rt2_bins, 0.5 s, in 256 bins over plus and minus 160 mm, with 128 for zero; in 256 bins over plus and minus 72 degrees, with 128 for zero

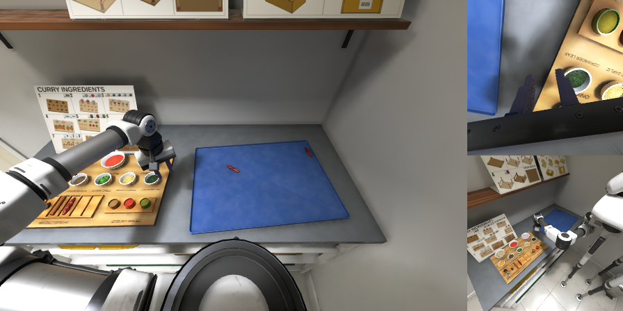R 621 256 87, 0 1 -100, -57 82 0, 32. Base. Head 0 48. Camera 249 0 592, 67 0 -74, 0 -100 0

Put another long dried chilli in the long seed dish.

0 155 33 125 128 128 147 181 128 128 128 128 128
